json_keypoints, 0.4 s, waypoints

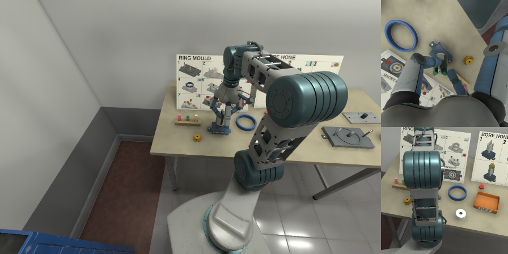R 457 -148 148, 0 0 -100, 35 94 0, 26, tips 0 -22 157, 124 0 138, 0 23 157, -124 0 138. Camera 14 141 653, 62 -18 -77, -28 -96 0
{"arm": {"points": [457.4, -147.9, 267.7, 449.3, -169.6, 147.7, 465.4, -126.3, 147.7], "thumb": [0.0, -22.5, 157.1], "index": [124.3, 0.0, 137.9], "middle": [0.0, 22.7, 157.3], "ring": [-123.8, 0.0, 137.8]}}

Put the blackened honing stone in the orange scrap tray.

{"arm": {"points": [457.6, -146.9, 250.3, 451.4, -164.0, 130.4, 464.0, -130.1, 130.3], "thumb": [0.0, -18.5, 157.1], "index": [124.6, 0.0, 138.4], "middle": [0.0, 17.7, 157.3], "ring": [-123.9, 0.0, 137.7]}}
